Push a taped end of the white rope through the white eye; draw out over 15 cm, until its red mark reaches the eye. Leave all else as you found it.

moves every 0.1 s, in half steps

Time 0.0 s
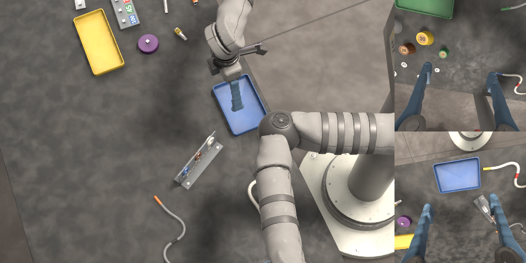C567 R495883436500600500540500408124e528814513 L525882300500600500460500592124e525833382

R500500500500500500497
R502502498500496500500 L500500488
R505506493500490500490 L500500472
R512514486500480500500 L500500447
R517520481500472500485 L501500429
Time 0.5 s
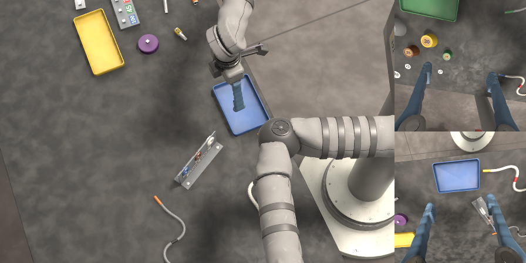C567 R496885435500600500547500411109e527815513 L525882295500600500460500592124e525833378

R523524476500464500500 L501500417
R524526472500458500492 L500500413
R526528470500456500500 L499500419
R526530470500456500493 L499500431
R526530472500456500500 L501500453
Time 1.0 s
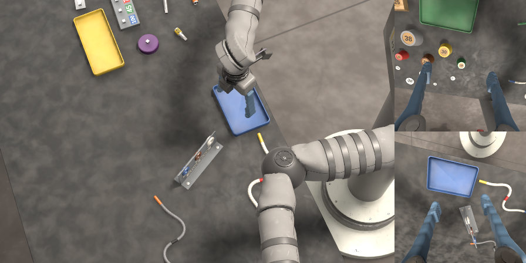C567 R502891429500600500572500431092e526821509 L525882277500600501460500592124e527832360

R527530469500454500492 L500500476
R526530470500454500500 L501500492
R526530472500456500492
R526530472500456500500
R527528469500456500493 L500500500
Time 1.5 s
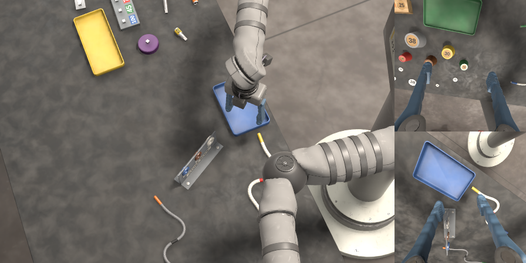C567 R507897422500600500591500459071e525829504 L525882275500600500460500592124e527833357

R527528469500456500500
R526528470500456500492
R526530472500456500500e498544478
R526530472500454500492
R527530469500454500500
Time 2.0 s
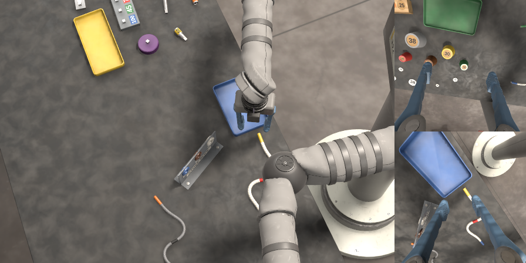C567 R513904416500600500600500493053e524837499 L525882275500600500460500592124e527833358

R526530470500456500493
R526530470498456500500
R526530472498456500493
R526528472500456500500
R524526472500458500497
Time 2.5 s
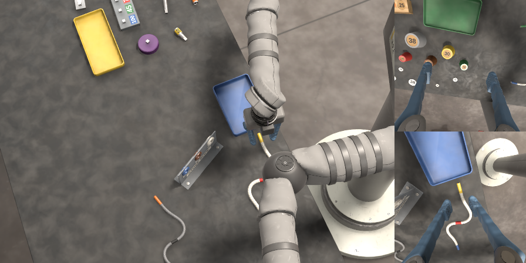C567 R519910409500600500596500527036e525845493 L525882275500600500460500592124e527833358

R521524476500464500500
R515518481500472500500
R510512488500482500500
hold
hold
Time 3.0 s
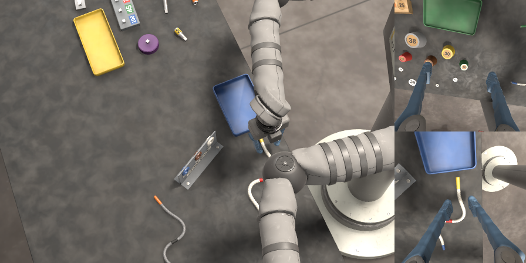C567 R522914406500600500591500542036e526849489 L525882276500600500460500592124e527833358

hold
R500514498500500500497
R500528498500500500493
R500542498
R500546498500498500490e510542498
R499546496
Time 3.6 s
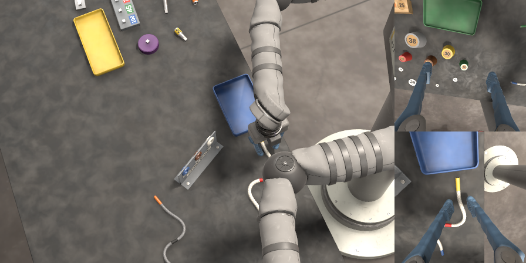C567 R522920406501600500590499543026e527854489 L525882275500600500460500592124e527833358

R499542496
R500526498
R500512500
hold
hold
R498504500500500500474
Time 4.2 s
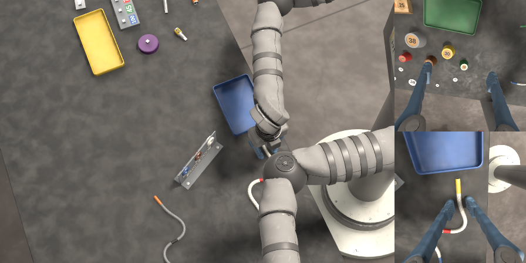C567 R522925405500600500590500543025e528858488 L525882275500600500460500592124e527833358

hold
hold
R500504500500500500500
hold
hold
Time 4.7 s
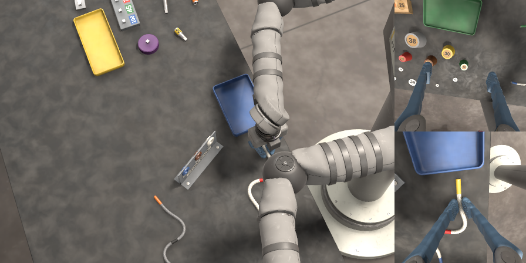C567 R521925405500600500590500543008e528858488 L525882275500600500460500592124e527833358

R498492500500498502500
R494480499501492504500
R485464494501484506500
R476452488502476510500
R465452481502470514500
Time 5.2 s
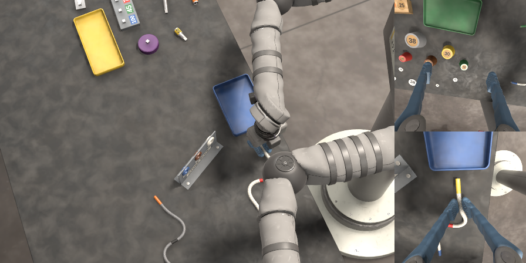C567 R519919404496600500585503552008e527855487 L525882275500600500460500592124e527833358

R457460474501466516500
R453472471501464518500
R450480467501462518500
R450486467501462518500
R448488468501464518500
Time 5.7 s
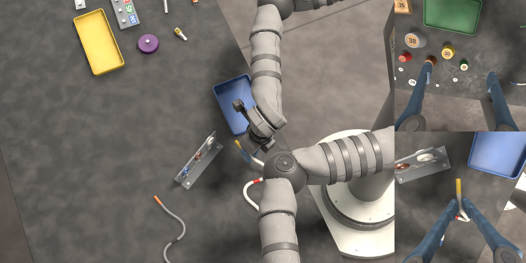C567 R508913397483599499566512574008e528853482 L525882275500600500460500592124e527833358

R450490476501468518500
R451490484500472514500
R455494497500480510500
R459496511
R470498517
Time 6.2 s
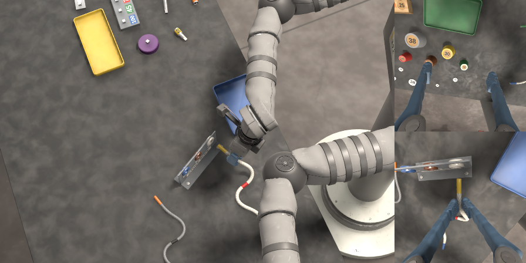C567 R498912396476597496552517584008e528854480 L525882275500600500460500592124e527833358

hold
R495500505500500502500
hold
hold
hold
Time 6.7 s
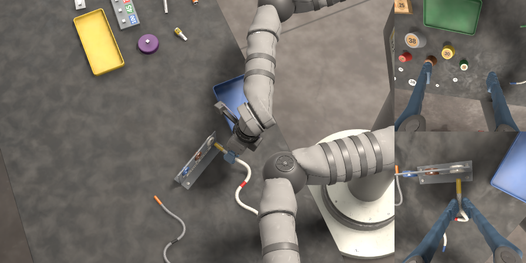C567 R497912397475597495552517584008e528854482 L525882275500600500460500592124e527833358

hold
hold
R496500503500496498500
R491500508500494498500
R488500512500494498500
R484500515
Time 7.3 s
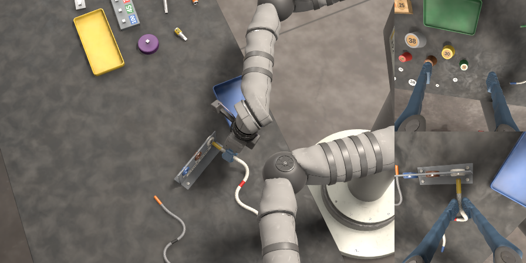C567 R495912398476597495550517585008e528855483 L525882275500600500460500592124e527833358

R482500515
R480500515500498500500
R480500515
R480500515
R480500515
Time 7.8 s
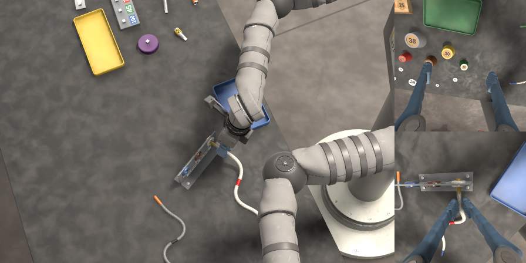C567 R491912401476597494549517586008e528855485 L525882275500600500460500592124e527833358

R480500515
R480500515
R482500513
R487500510
Re503508504
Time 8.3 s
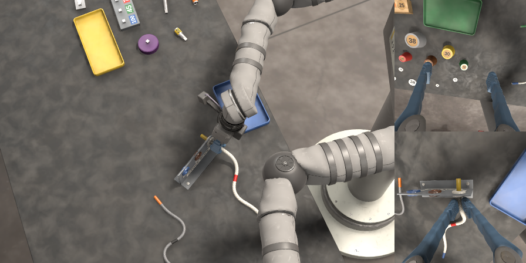C567 R487912404476597494549517586008e527855487 L525882275500600500460500592124e527833358

hold
hold
hold
hold
hold
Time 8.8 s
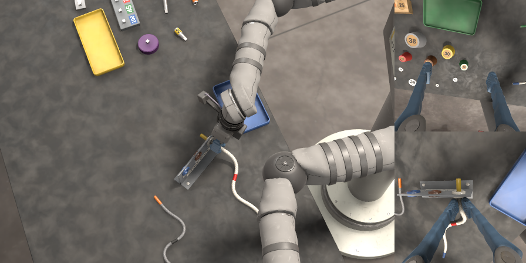C567 R487912404476597494549517586008e528856487 L525882275500600500460500592124e527833358

hold
hold
hold
hold
hold
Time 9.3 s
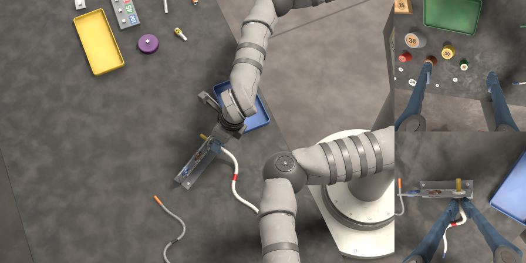C567 R487912404476597494549517586008e528856487 L525882275500600500460500592124e527833358

hold
hold
hold
hold
hold
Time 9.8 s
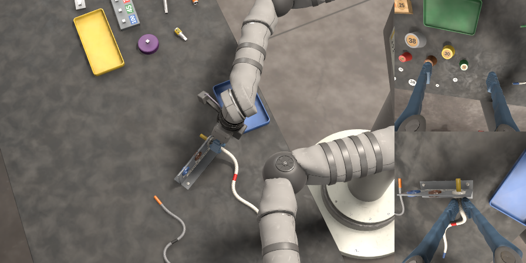C567 R487912404476597494549517586008e528856487 L525882275500600500460500592124e527833358

hold
hold
hold
R500500500500500500524
hold
hold
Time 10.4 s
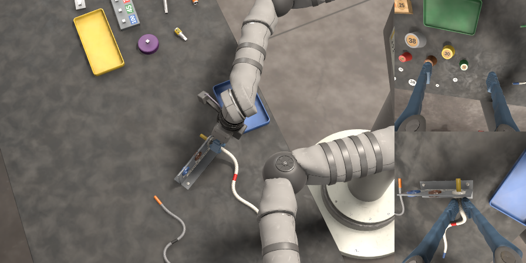C567 R487912404476597494549517586011e528856487 L525882275500600500460500592124e527833358

hold
hold
hold
hold
R502486498498502498500
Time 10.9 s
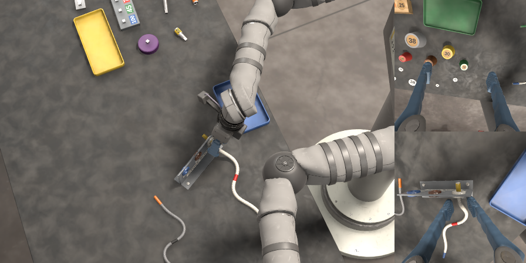C567 R487912404476597494549517586032e528856487 L525882275500600500460500592124e527833358

R504466497497502496500
R500444500495504493500
R493432505494506491500
R473442519492508489500
R453466534492508489500
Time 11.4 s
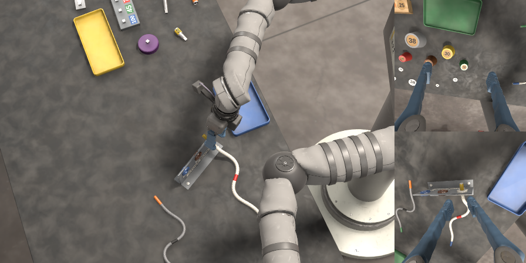C567 R485900406482598491553518583032e526850488 L525882275500600500460500592124e527833358

R440492544492508489500
R442512544492508489500
R460530529494508491500
R482544513495506493500
R498548500
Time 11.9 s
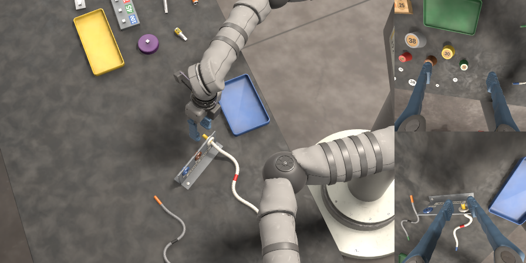C567 R476905412489599487559517579032e526852491 L525882275500600500460500592124e527833358

R507546495498502498500
R507532495498502498500
hold
R502506498
hold
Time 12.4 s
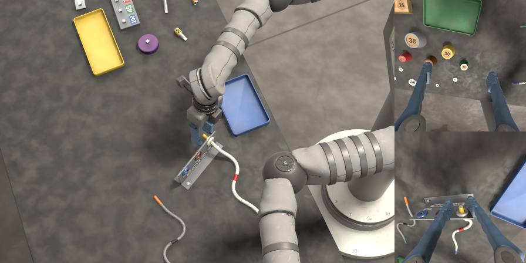C567 R477910412490598486560517578032e527856491 L525882275500600500460500592124e527833358

hold
R500500500500500500476
hold
hold
hold
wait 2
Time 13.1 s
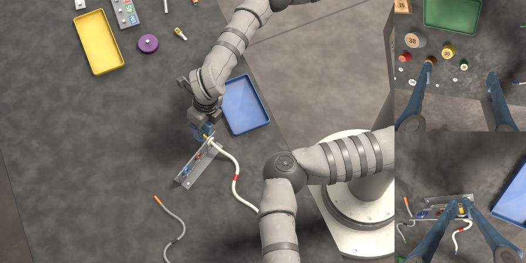C567 R477910412490598486560517578009e527856491 L525882275500600500460500592124e527833358

hold
R493498505500500500497
R484500513
R471502523496498503500
R460508531490496504500
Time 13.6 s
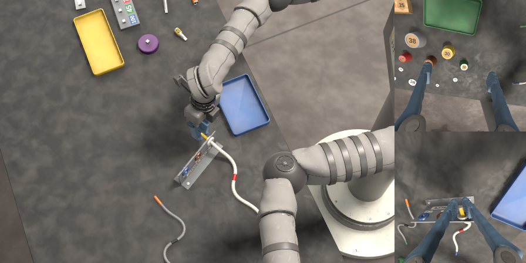C567 R474910413489598485560518578008e527856492 L525882275500600500460500592124e527833358

R446514541483494505500
R433518551477492506500
R424520557471490509500
R420518559469490509500
R421520561469490511500
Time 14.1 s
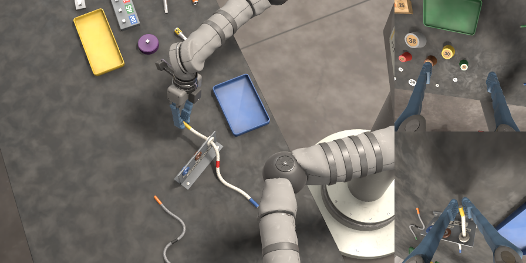C567 R460913424487594468554534577008e529862502 L525882275500600500460500592124e527833357

R420520559471490509500
R435522549473492508500
R456524531475492508500
R483526511479494507500
R503526495483496507500
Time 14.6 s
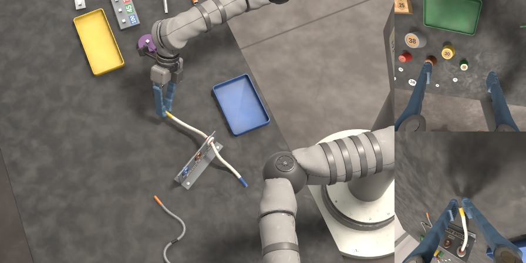C567 R448918433485585449546552572008e531867506 L525882275500600500460500592124e527833358

R511520490
R509512492496498503500
hold
hold
hold
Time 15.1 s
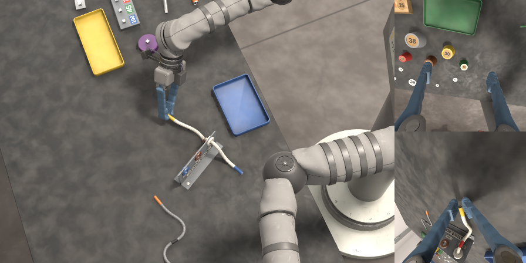C567 R449921432484582445544555571008e533871507 L525882275500600500460500592124e527833358

R500500500500500500520
hold
hold
hold
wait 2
R500500500500500500504
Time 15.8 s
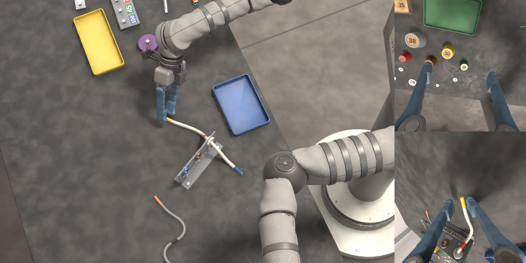C567 R449921432484582445544556570032e533871507 L525882275500600500460500592124e527833358

R501486506
R500470512500500500507
R505444515
R512422512500500500507
R521404507
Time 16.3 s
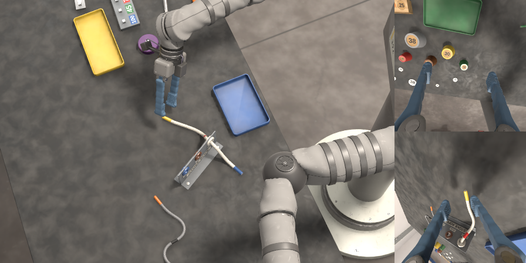C567 R450911434484582445544556570046e532868511 L525882275500600500460500592124e527833357

R527394502500500500504
R526406500
R522426498
R514456498
hold
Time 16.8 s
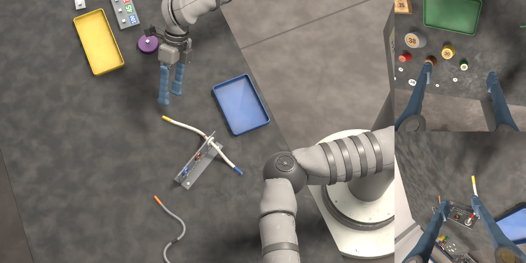C567 R455894434483582445544556570050e531862517 L525882275500600500460500592124e527833357

hold
hold
hold
hold
hold
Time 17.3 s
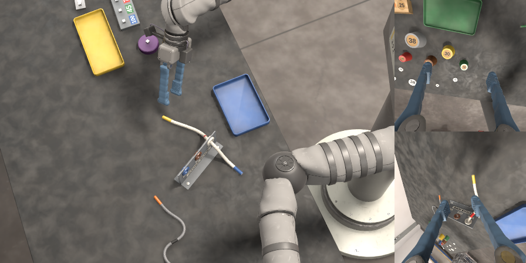C567 R455894434484582445544556570050e531862517 L525882275500600500460500592124e527833358

hold
hold
hold
hold
hold
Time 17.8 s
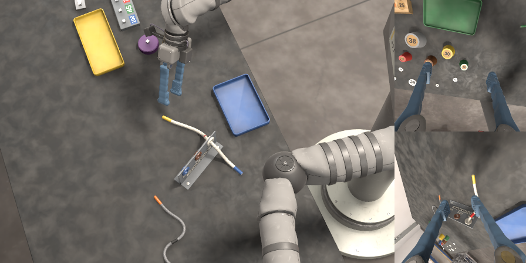C567 R455894434484582445544556570050e531862517 L525882275500600500460500592124e527833358

done
